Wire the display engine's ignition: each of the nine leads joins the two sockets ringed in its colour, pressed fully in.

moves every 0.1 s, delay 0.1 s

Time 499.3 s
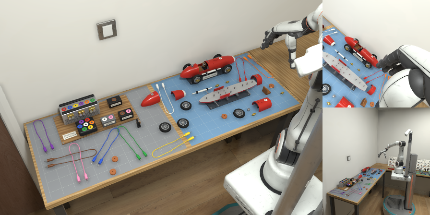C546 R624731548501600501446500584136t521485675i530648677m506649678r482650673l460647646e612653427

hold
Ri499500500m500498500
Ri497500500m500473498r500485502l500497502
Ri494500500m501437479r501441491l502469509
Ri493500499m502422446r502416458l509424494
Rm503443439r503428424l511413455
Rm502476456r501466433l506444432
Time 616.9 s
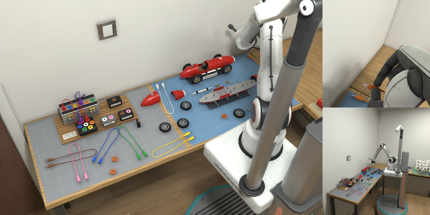C546 R625785642506589545581469550000t524552654i526577656m509564589r486561580l469559572e596665522

R501454497507494490500t502509496i502491495
R501454496507493490500
R502455496507494490500
R503454496507494490500t501510496
R504455496508494490500
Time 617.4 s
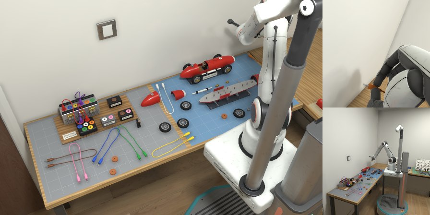C546 R626760641517580558566448553000t525552654i527577656m509564589r486561580l469559572e596655510

R505455496508494490500
R505456496508494490500
R504455495509495490500
R504456495509495491500
R504456496509495491500
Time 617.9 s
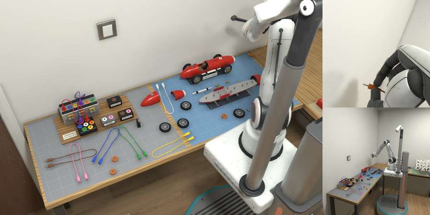C546 R629734640524566571549428550000t525552654i527577656m509564589r486561580l469559572e597648499

R505455496510494491500
R505455495510494490500
R504456495510495490500
R501456493510494491500
R498457491509494491500
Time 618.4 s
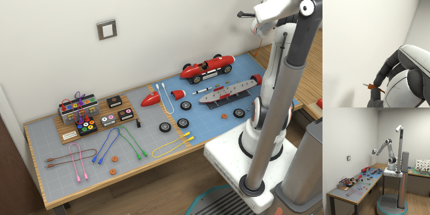C546 R631707637526545585527412538000t525552654i527577656m509564589r486561580l469559572e599644489

R493458487509493490500
R486462483508492490500
R480467478507491490500
R474474476506490491500
R469482474506488491500
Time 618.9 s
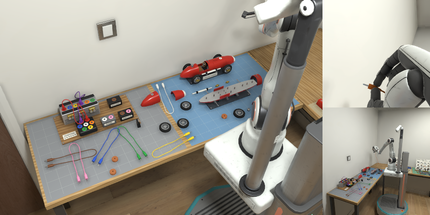C546 R622689628520530593506405530000t525552654i527577656m509564589r486561580l469559572e598640475

R466490473504487491500
R464496475503487492500
R462499476502486492500
R461502477502485491500
R462502478502485492500
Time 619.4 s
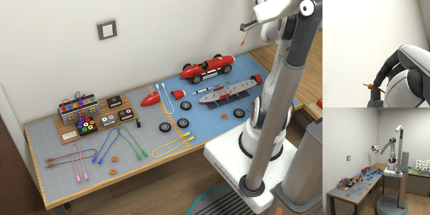C546 R600686614501522597483404522000t525552654i527577656m509564589r486561580l469559572e596639465

R463502477502485493500
R463500476502484493500
R463501474502484493500
R465501474502485493500
R465501473502485493500
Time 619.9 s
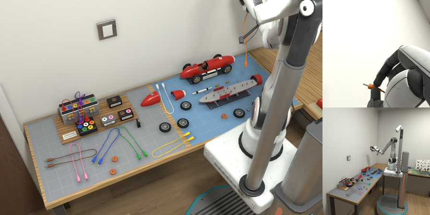C546 R579687600478520595465407511000t525552654i527577656m509564589r486561580l469559572e595639458

R466500472502485493500
R467501472502485493500
R467500473502484493500
R466500472502483493500
R467500473502483493500
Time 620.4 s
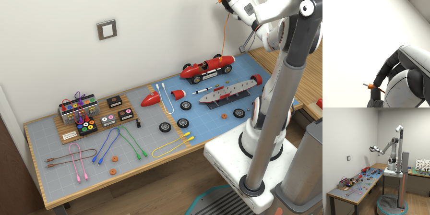C546 R557687583453521586450414494000t525552654i527577656m509564589r486561580l469559572e594640451

R466500473503482492500
R466499473503482492500
R467499474503482492500
R467499474503481492500i501492496
R467499472503480491500
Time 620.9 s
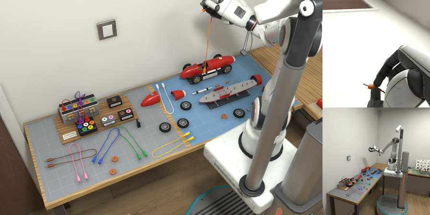C546 R540688568433525570443423473000t525552654i526577656m509564589r486561580l469559572e594640449

R468499471504480491500
R469499470505479491500
R470499469505479490500
R471498468505478490500
R472497467506477490500
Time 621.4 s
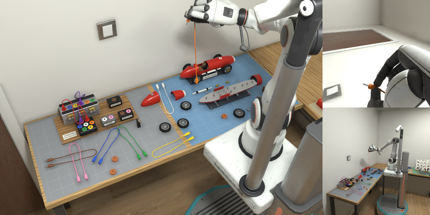C546 R522688549417535544445437445000t524552654i526577656m509564589r486561580l469559572e595640450

R472498468506477489500
R472498468507476489500
R471497468508475489500
R471497469509474489500
R470498471509474490500
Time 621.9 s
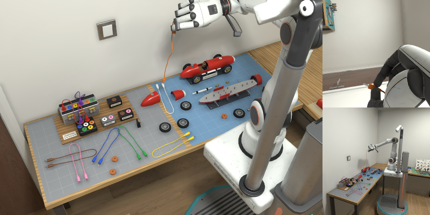C546 R505688528415552509467461414000t524552654i526577656m509564589r486561580l469559572e596639456

R471498475509476491500
R482498485506485494500
R494498495
R500498499
Rt501508496i501493497
